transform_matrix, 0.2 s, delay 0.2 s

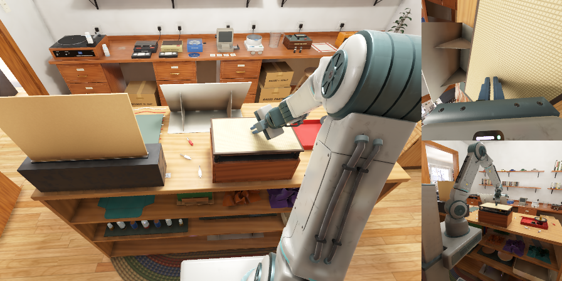R 587 -56 204, 52 28 -81, -71 -39 -59, 6. Base. Head -3 45. Camera 7 146 734, 70 -4 -71, -5 -100 0
matrix: 0.483 -0.706 0.517 0.587 -0.876 -0.393 0.281 -0.056 0.005 -0.589 -0.808 0.204; gripper: 0.006
base: 0.000 0.000 0.000
head: -0.051 0.786

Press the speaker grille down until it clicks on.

matrix: 0.483 -0.706 0.517 0.573 -0.875 -0.395 0.279 -0.064 0.007 -0.587 -0.809 0.297; gripper: 0.080
